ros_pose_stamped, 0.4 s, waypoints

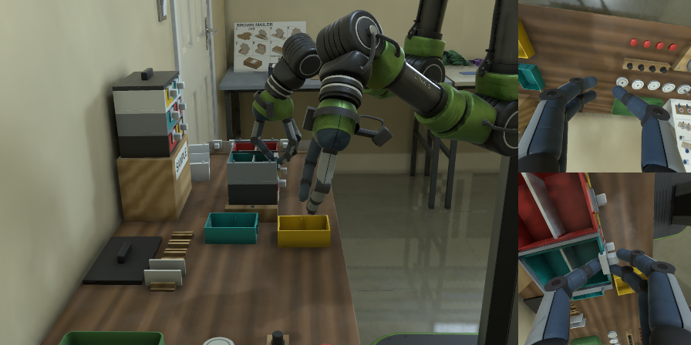R 480 -7 135, -3 -1 -100, -99 14 3, 13, tips 0 -11 143, 12 25 147, -12 12 146. L 412 424 216, 25 0 -97, -2 100 -1, 21, tips 0 20 145, 12 -19 147, -12 -19 147. Base. Camera 440 1188 542, 6 -94 -35, -100 -6 -3
right_pose: {position: {x: 0.4799, y: -0.0072, z: 0.1353}, orientation: {x: 0.657, y: -0.754, z: -0.009, w: 0.015}}
right_gripper: {position: 0.0126}
right_thumb: {thumb_x: 0.0000, thumb_y: -0.0112, thumb_z: 0.1433}
right_index: {index_x: 0.0115, index_y: 0.0248, index_z: 0.1468}
right_middle: {middle_x: -0.0115, middle_y: 0.0123, middle_z: 0.1460}
left_pose: {position: {x: 0.4117, y: 0.4236, z: 0.2159}, orientation: {x: -0.009, y: 0.992, z: -0.003, w: 0.125}}
left_gripper: {position: 0.0215}
left_thumb: {thumb_x: 0.0000, thumb_y: 0.0198, thumb_z: 0.1453}
left_index: {index_x: 0.0115, index_y: -0.0188, index_z: 0.1466}
left_middle: {middle_x: -0.0115, middle_y: -0.0188, middle_z: 0.1467}
base: {forward: 0.0000, left: 0.0000, turn_left: 0.000}

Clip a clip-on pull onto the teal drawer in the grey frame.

right_pose: {position: {x: 0.4796, y: -0.0073, z: 0.1301}, orientation: {x: 0.657, y: -0.754, z: -0.009, w: 0.015}}
right_gripper: {position: 0.0140}
right_thumb: {thumb_x: 0.0000, thumb_y: -0.0132, thumb_z: 0.1434}
right_index: {index_x: 0.0115, index_y: 0.0259, index_z: 0.1469}
right_middle: {middle_x: -0.0115, middle_y: 0.0134, middle_z: 0.1460}
left_pose: {position: {x: 0.4119, y: 0.4237, z: 0.2157}, orientation: {x: -0.009, y: 0.992, z: -0.003, w: 0.125}}
left_gripper: {position: 0.0217}
left_thumb: {thumb_x: 0.0000, thumb_y: 0.0196, thumb_z: 0.1447}
left_index: {index_x: 0.0115, index_y: -0.0182, index_z: 0.1464}
left_middle: {middle_x: -0.0115, middle_y: -0.0189, middle_z: 0.1467}
base: {forward: 0.0000, left: -0.0001, turn_left: 0.000}
